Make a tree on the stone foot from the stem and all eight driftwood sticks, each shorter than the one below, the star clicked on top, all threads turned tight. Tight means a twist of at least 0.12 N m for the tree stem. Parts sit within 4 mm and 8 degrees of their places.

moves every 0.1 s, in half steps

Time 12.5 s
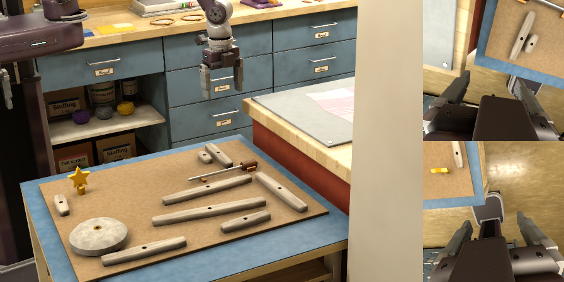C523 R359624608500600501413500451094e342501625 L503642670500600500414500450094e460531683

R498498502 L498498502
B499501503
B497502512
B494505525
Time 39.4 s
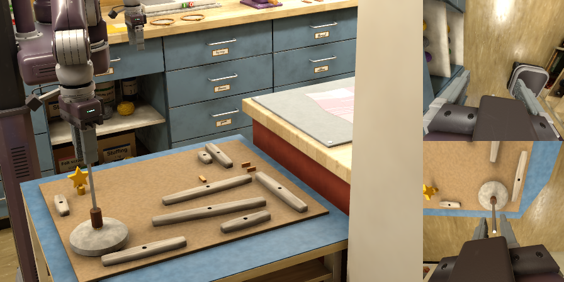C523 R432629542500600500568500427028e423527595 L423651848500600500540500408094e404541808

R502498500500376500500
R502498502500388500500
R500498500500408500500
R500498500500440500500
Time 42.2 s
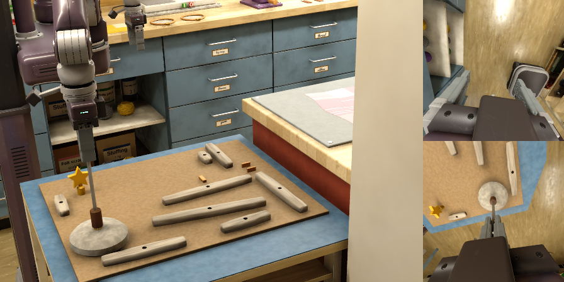C523 R432629542500600500531500405007e423527595 L423652848500600500540500408094e404541808

R498500500498626500500
R498500500498626498500
R498500500498624498500
R498500502498624498500
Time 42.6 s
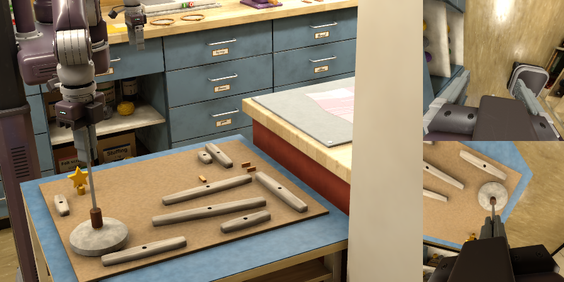C523 R432629542500600501445500416007e423527595 L423652848500600500540500408094e404541808

R498500502498624500500
R498500502498626500500
R500500500498626500500
R500500500498624500500
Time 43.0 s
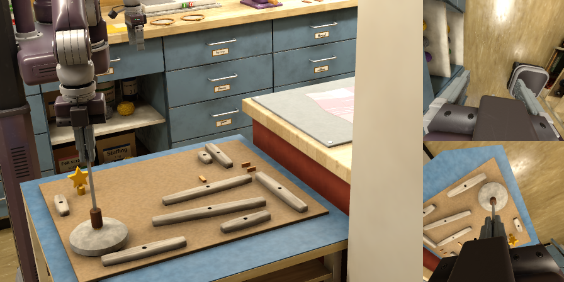C523 R432629542500600501400500491007e423527595 L423651848500600500540500408094e404541808

R500500502498624500500
R500500502498626500500
R500500502498626500500
R500500502500624500500
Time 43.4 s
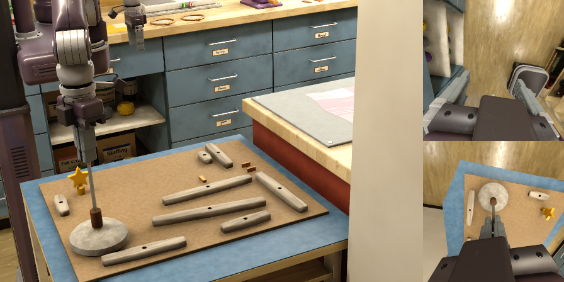C523 R432629542500600500439500579007e423527595 L423651848500600500540500408094e404541808

R500500502500624500500
R500500500498624500500
R500500500498626500500
R500500500498626500500
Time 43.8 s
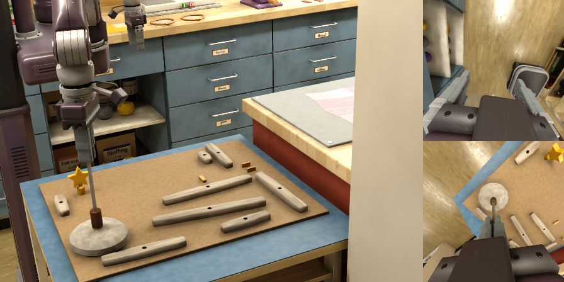C523 R432629542500600501513500599007e423528595 L423652848500600500540500408094e404541808

R500500500498624498500
R500500500498624500500
R500500500498618500500
R500500500498586500500
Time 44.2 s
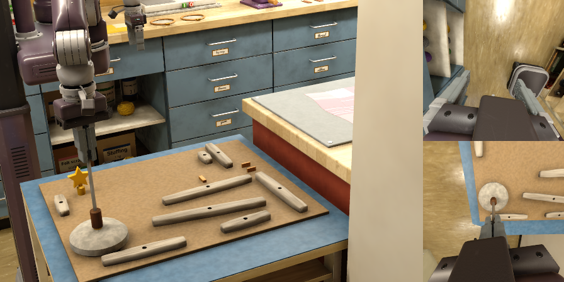C523 R432629543500600501589500546007e423528595 L423652848500600500540500408094e404541808

R500500500498546500510
R500500500498518500509
hold
hold
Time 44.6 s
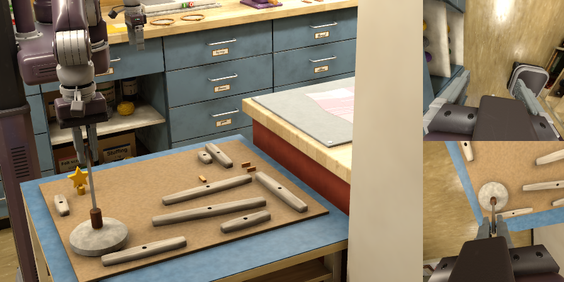C523 R432629542500600500594500534016e423527595 L423651848500600500540500408094e404541808

R500498500500492500500
R500498500500450500500
R498498500500404500500
R498498500500380502500
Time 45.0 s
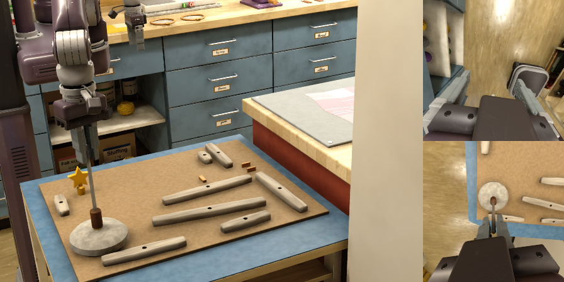C523 R432629542500600500570500572016e423527595 L423651848500600500540500408094e404541808

R500498500500376502500
R500498500502376500500
R500498500502376500500
R498500500500376500500
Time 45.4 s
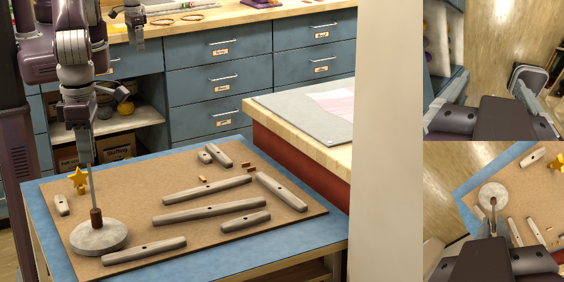C523 R432629542500600500488500599016e423527595 L423651848500600500540500408094e404541808

R498500502500374500500
R498498502500374502500
R500498500502376502500
R500498500502376500500
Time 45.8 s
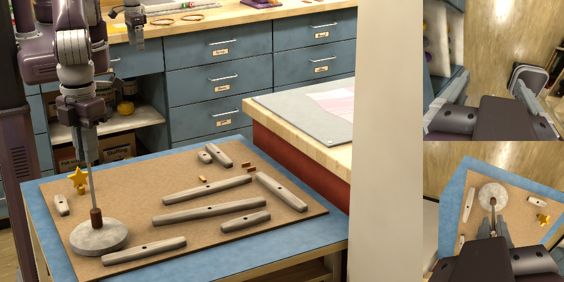C523 R432629542500600500415500552016e423527595 L423652848500600500540500408094e404541808

R500498500502374500500
R500498500500374500500
R500500500500376502500
R498500502500376502500
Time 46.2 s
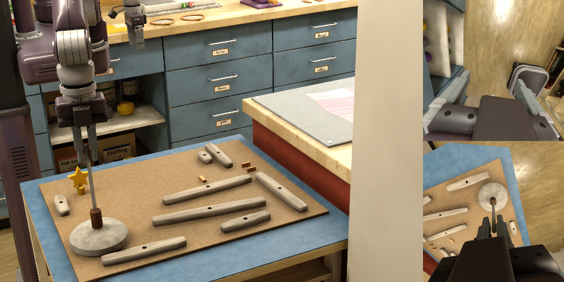C523 R432629542500600500403500477016e423527595 L423651848500600500540500408094e404541808

R498498502502376500500
R500498500502376500500
R500498500500374500500
R500498500500374502500
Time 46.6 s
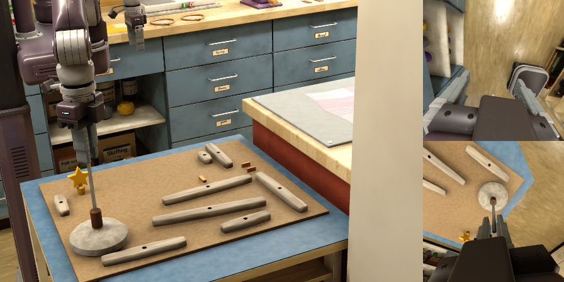C523 R432629542500600500468500405016e423527595 L423651848500600500540500408094e404541808

R498498500500376502500
R500500500500376500500
R500500500500376500500
R498498500500376502500
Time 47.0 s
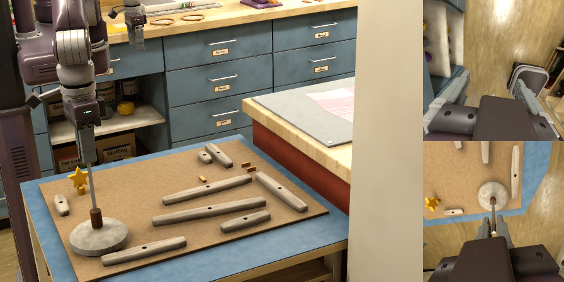C523 R432629542500600500554500416016e423527595 L423651848500600500540500408094e404541808

R498498500500374502500
R500498502502374500500
R500498502502382500500
R500498500500416500500
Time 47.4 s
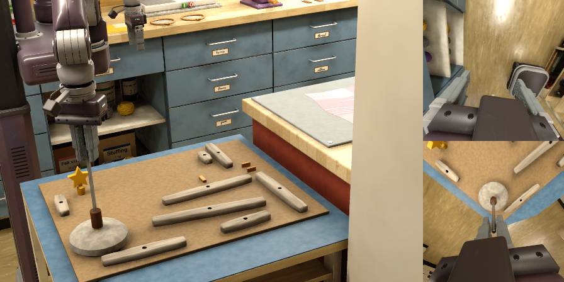C523 R432629542500600500599500485016e423527595 L423651848500600500540500408094e404541808

R500500500500454500484
R498500500500482500500
hold
hold
hold
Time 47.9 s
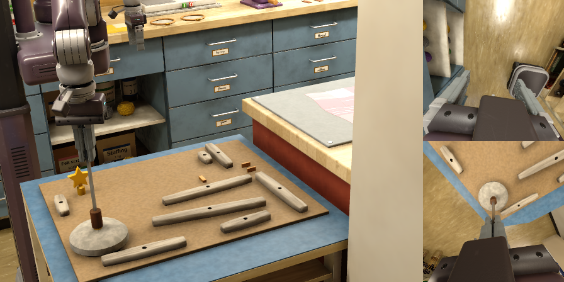C523 R432629542500600500600500498007e423527595 L423652848500600500540500408094e404541808

hold
R500500500500550500500
R500500500500600500500
R500500500498622500500
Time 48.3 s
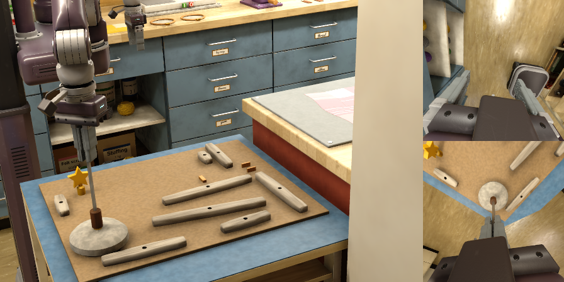C523 R432629542500600500589500455007e423527595 L423652848500600500540500408094e404541808

R500500500498624500500
R498500500500624500500
R498500500500624500500
R500500500498626500500
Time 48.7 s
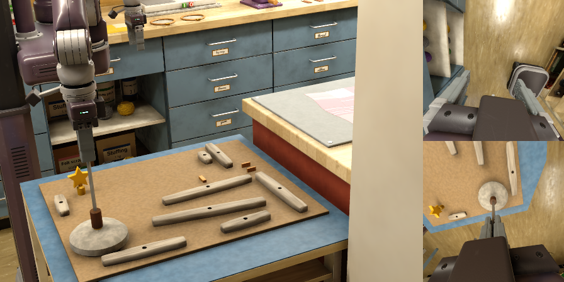C523 R432629542500600500532500405007e423527595 L423652848500600500540500408094e404541808

R500500500498626500500
R498500500498624498500
R498500500498624498500
R500500500498626498500
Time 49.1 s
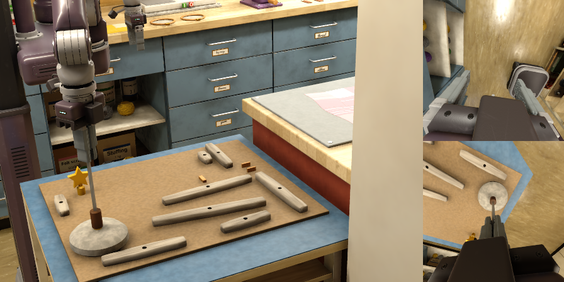C523 R432629542500600501445500416007e423528595 L423652848500600500540500408094e404541808

R500500500498626500500
R500500502498624500500
R500500502498624500500
R500500502498624500500
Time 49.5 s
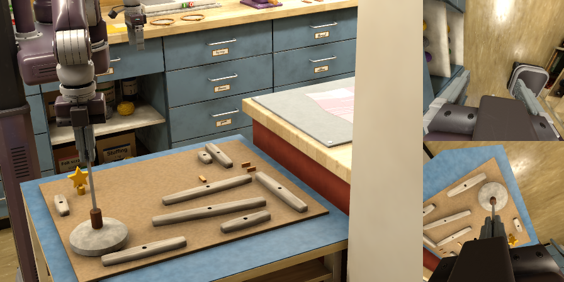C523 R432629542500600501400500502007e423528595 L423651848500600500540500408094e404541808

R498500500498626500500
R498500500498626500500
R500500502498624500500
R500500502498624500500
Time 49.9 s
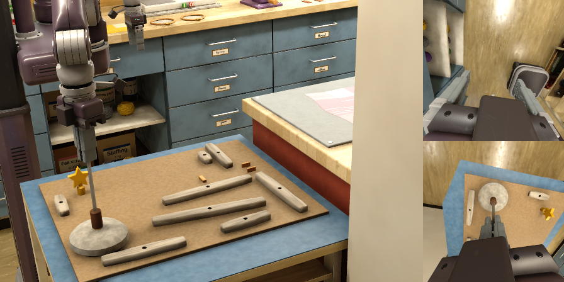C523 R432629542500600500439500579007e423528595 L423651848500600500540500408094e404541808

R500500500500626500500
R500500500500626498500
R500500500498624498500
R500500500498624500500
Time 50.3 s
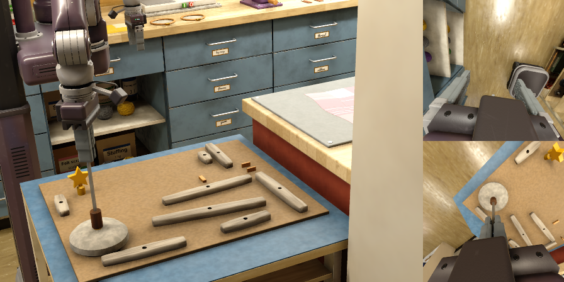C523 R432629542500600500513500599007e423528595 L423652848500600500540500408094e404541808

R500500500498626500500
R500500500498626500500
R500500500498618500500
R500500500498584500500
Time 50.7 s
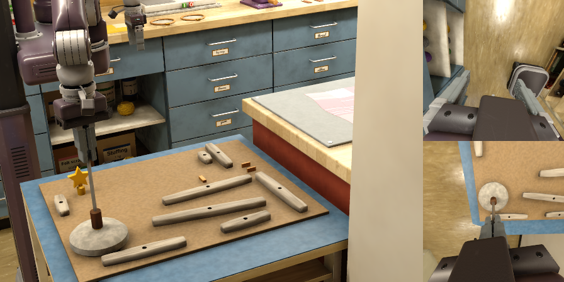C523 R432629542500600501589500546007e423528595 L423652848500600500540500408094e404541808

R500500500498546500510
R500500500498518500509
hold
hold
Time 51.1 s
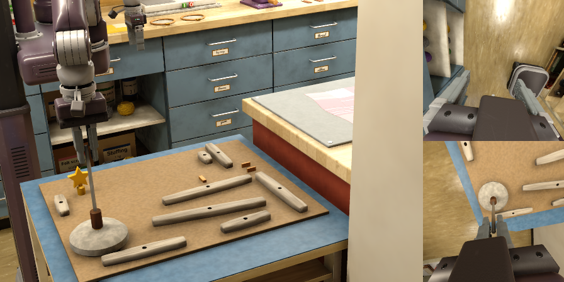C523 R432629542500600500594500534016e423528595 L423651848500600500540500408094e404541808

R498498500500492500500
R498498500500450500500
R500498500500404502500
R500498500500380502500
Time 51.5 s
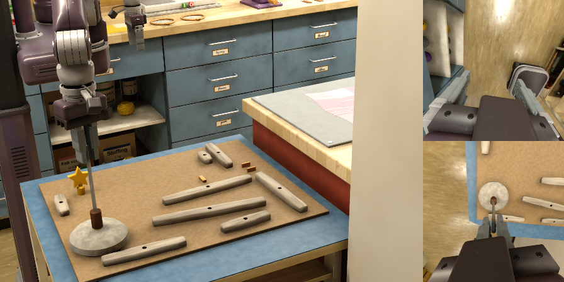C523 R432629542500600500577500564016e423527595 L423651848500600500540500408094e404541808

R500498500502376500500
R498498500502376500500
R498500500500376500500
R500500502500374500500
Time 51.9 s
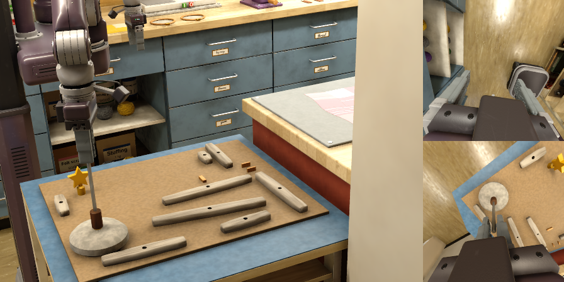C523 R432629542500600500499500600016e423528595 L423651848500600500540500408094e404541808

R500498502502374500500
R500498500502376502500
R498498500500376502500
R500498500500376500500
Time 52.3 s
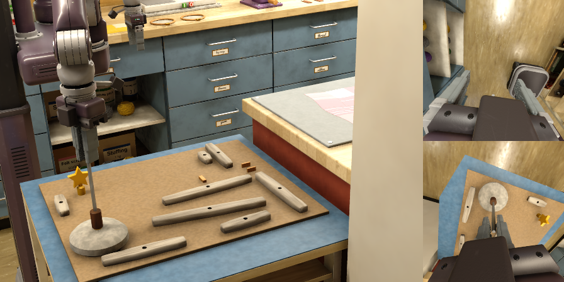C523 R432629542500600500421500562016e423528595 L423651848500600500540500408094e404541808

R500498500502374500500
R498500500502374500500
R498500500500376500500
R500498500500376500500
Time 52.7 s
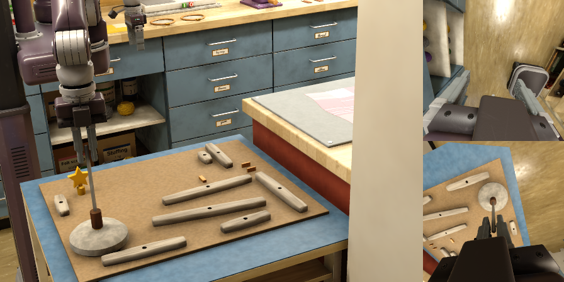C523 R432629542500600500406500466016e423528595 L423651848500600500540500408094e404541808

R500498502500376502500
R500498502500376502500
R500498500500374502500
R498498500502374500500
